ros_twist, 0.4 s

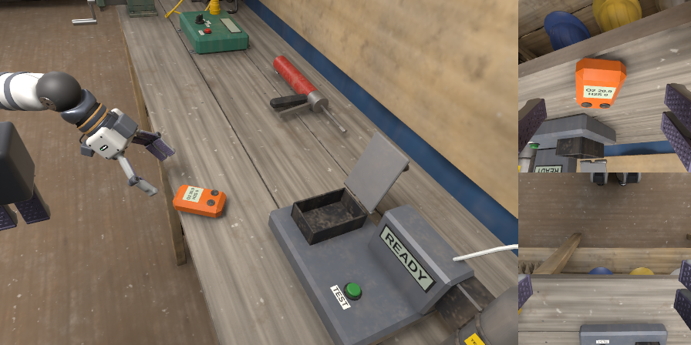R 276 -54 333, 0 0 -100, 0 100 0, 120. L 418 302 89, 59 -27 -76, 42 91 0, 102. Camera 383 -232 586, 33 65 -69, 92 -38 8

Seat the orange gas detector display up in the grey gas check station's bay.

right_twist: {linear: {x: 0.000, y: 0.000, z: 0.000}, angular: {x: 0.00, y: 0.00, z: 0.00}}
right_gripper: {position: 0.120}
left_twist: {linear: {x: 0.085, y: -0.056, z: -0.056}, angular: {x: -0.01, y: -0.01, z: -0.22}}
left_gripper: {position: 0.102}
